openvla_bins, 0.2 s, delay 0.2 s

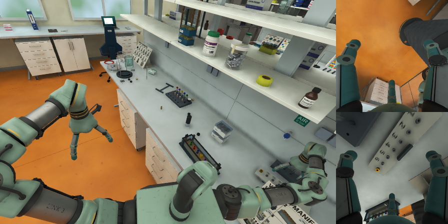R 760 385 963, -11 76 64, -63 45 -64, 142, tips 0 -87 143, 74 43 144, -75 43 144. L -328 122 636, -11 76 64, 98 -4 21, 142, tips 0 82 147, 71 -41 147, -71 -41 147. Base. Camera 1903, 11 -76 -64

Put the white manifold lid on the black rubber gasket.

126 147 142 128 128 128 255 128 129 130 129 128 127 126 129 127 128 128 128 128 128 128 255 128 128 128 128 128 128 128 128 128 128 128 128
